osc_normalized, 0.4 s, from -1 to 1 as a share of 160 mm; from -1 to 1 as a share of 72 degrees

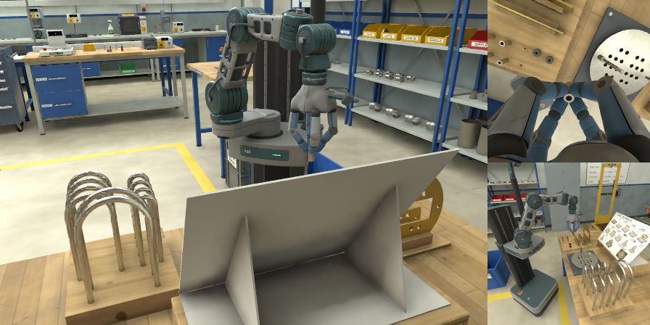R 450 272 222, 1 1 -100, 33 -94 -1, 10, tips 0 -14 157, 15 0 156, 0 15 157, -15 0 157. Base. Camera 1393 470 561, -86 -35 -37, -37 93 -2

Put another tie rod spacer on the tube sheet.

[0.563, -0.382, 0.043, 0.011, -0.034, -0.004, 1.00, 0.000, 0.000, 0.000, 0.013, 0.000, 0.003, 0.000, 0.013, 0.005, -0.008, 0.000, 0.005, 0.000, 0.000, 0.000]
